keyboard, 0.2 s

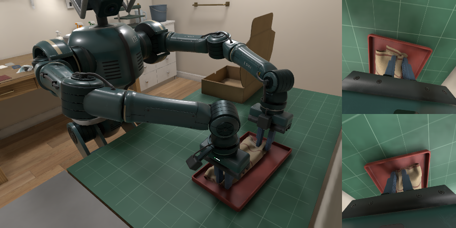R 111 447 420, 9 99 12, -69 -3 72, 16. L 264 444 561, -6 100 -4, 68 1 -73, 18. Base. Camera 468, -3 49 87, 100 6 0

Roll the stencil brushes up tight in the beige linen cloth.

R> a4 f2 w4 x8 L> a5 f1 w4 x9
